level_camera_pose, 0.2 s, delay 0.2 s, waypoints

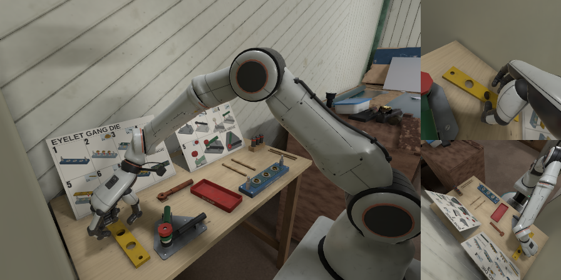R -299 523 511, -1 100 0, -70 -1 -71, 30, tips 23 30 156, 23 102 158, 9 62 105, -14 57 94, -30 56 85. Base. Camera 546, -1 39 92, 100 2 0
R425631378499600500430499429030t500500500i500500500m500500500r500500500l500500500 B500500500

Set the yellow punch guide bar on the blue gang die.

R425636378499600500430499429030m500500499r500501500 B500501500
